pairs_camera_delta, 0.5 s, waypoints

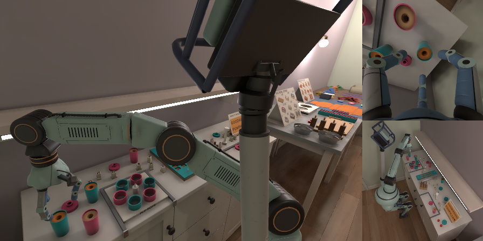R -374 248 543, -6 92 38, -78 19 -60, 73, tips 0 -45 147, 38 22 147, -38 22 147. Base. Camera 573, 5 -92 -38

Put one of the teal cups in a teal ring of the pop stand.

position x=-4 y=+41 z=+10 grip=-19 thumb thumb_x=+0 thumb_y=+11 thumb_z=+0 index index_x=-8 index_y=-5 index_z=+0 middle middle_x=+8 middle_y=-5 middle_z=+0 | base forward=+0 left=+0 turn_left=+0.0
